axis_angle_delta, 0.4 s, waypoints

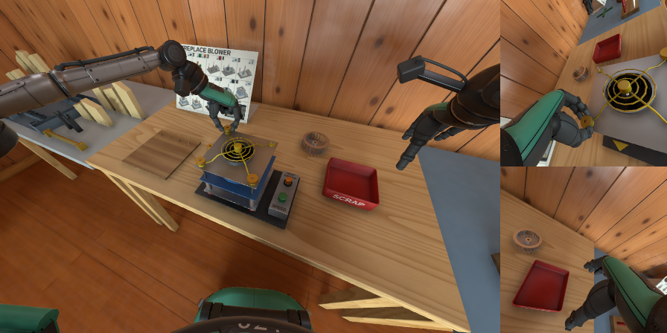R 440 -323 221, 0 0 -100, 82 -57 0, 96, tips 15 -12 123, 21 106 124, 4 106 125, -13 107 122, -28 104 102. L 575 112 168, 1 1 -100, -32 95 1, 18, tips 16 -30 124, 24 -63 125, 6 -64 125, -9 -40 61, -21 -40 55. Base. Head 4 41. Camera 142 6 481, 66 5 -75, 7 -100 -1

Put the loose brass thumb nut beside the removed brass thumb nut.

right position: 0.1 0.0 0.0; rotation: -0.91 0.41 -0.08 0.1
left position: 0.1 0.0 0.2; rotation: -0.02 -0.01 1.00 40.7; gripper: 0.4; thumb: 0.1 -1.5 -0.4; index: -0.1 0.8 -0.3; middle: 0.0 0.8 -0.3; ring: 0.0 -0.1 -0.3; little: 0.0 -0.1 -0.2
base: 0.0 0.0 0.0
